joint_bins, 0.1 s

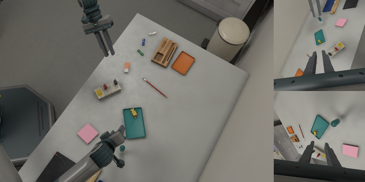R joints 60 67 -48 101 100 -70 95, 641 -361 170, 35 54 -77, -82 -23 -53, 40. L joints 89 35 -76 106 90 -57 -35, 653 -8 255, 28 -66 -70, -89 10 -45, 20. Torso joints 644. Camera 531 -733 1527, 15 37 -92, 98 -18 9

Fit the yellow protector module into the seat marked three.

139 113 118 119 118 113 138 79 124 128 128 130 121 136 116 41 129
